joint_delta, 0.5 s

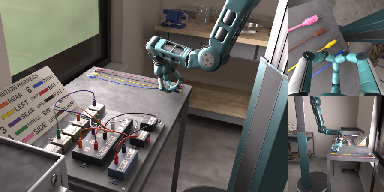R joints 46 8 84 -34 -85 -153, 217 -273 822, -48 20 -86, -7 96 26, 2, tips 0 -10 136, 6 3 133, -9 5 136. Torso joints 760. Base. Camera 494 888 1397, -11 -88 -46, -99 9 6

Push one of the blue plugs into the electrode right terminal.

R500500572501439459498t500506497i497498498m507496495 B500500500
